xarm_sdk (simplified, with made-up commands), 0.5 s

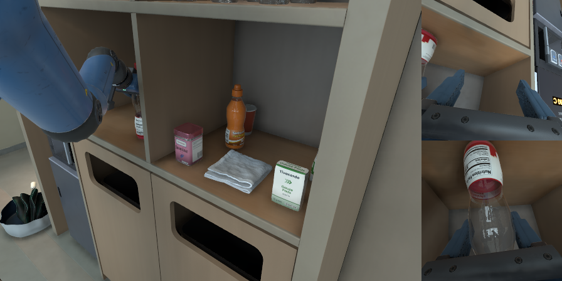R 660 217 142, 74 18 -65, -24 97 0, 67. L 494 392 137, 71 21 -67, -28 96 0, 94. Camera 28 -485 445, 74 50 -45, 57 -82 1
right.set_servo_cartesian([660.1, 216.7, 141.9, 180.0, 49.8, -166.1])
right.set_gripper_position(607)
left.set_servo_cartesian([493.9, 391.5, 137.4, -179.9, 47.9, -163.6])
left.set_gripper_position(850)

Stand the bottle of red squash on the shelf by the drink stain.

right.set_servo_cartesian([660.2, 216.9, 141.6, 180.0, 49.7, -166.1])
right.set_gripper_position(850)
left.set_servo_cartesian([493.6, 391.3, 137.7, -179.9, 47.9, -163.6])
